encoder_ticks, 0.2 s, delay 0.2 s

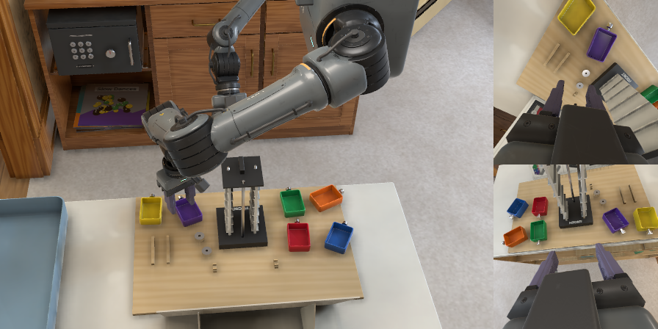R joints 1 54 -48 108 -46 -4 11, 244 -131 156, -4 70 -71, 100 7 0, 74. L joints 74 22 -116 94 -59 -16 101, 396 105 168, 0 0 -100, -87 -49 0, 44. Torso joints 677. Base. Camera 352 1223 1449, -8 -69 -72, -100 9 1
2064,2660,1507,3280,1530,2001,2171,74,2895,2295,730,3119,1371,1862,3195,44,677,0,0,2048

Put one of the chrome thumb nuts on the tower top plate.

2065,2659,1507,3278,1530,2002,2170,74,2783,2264,699,3036,1460,1798,3247,44,678,0,0,2048
